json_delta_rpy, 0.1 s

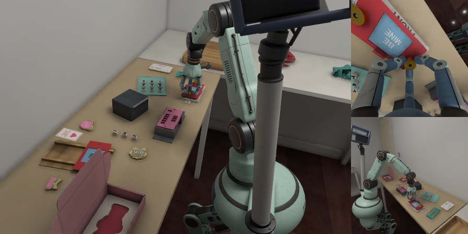R 266 -391 900, 1 0 -100, -26 97 0, 21, tips 0 -17 146, 17 10 146, -16 9 146. Base. Camera 16 793 1595, 21 -79 -58, -95 -30 7

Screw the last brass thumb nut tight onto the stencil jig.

{"arm": {"position": {"x": -0.5, "y": -0.3, "z": -1.3}, "grip": 0.04}}
